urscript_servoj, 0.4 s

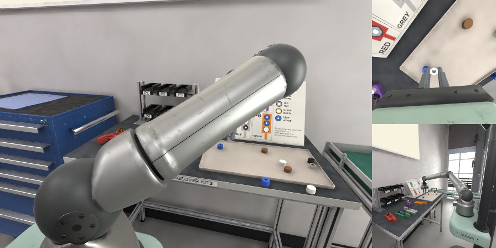R joints 58 62 71 83 -59 77 -123, 600 -203 70, 0 0 -100, -66 -75 0, 18. Torso joints 482. Base. Camera -149 -199 385, 91 22 -35, 24 -97 1
servoj([1.0193, 1.0740, 1.2461, 1.4440, -1.0233, 1.3472, -2.1464])
rq_move(213)
set_torso([0.482])
set_base([0.000, 0.000, 0.0000])

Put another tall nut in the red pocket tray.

servoj([0.9908, 1.0524, 1.2504, 1.5016, -1.0151, 1.3263, -2.0702])
rq_move(255)
set_base([0.000, 0.000, 0.0001])
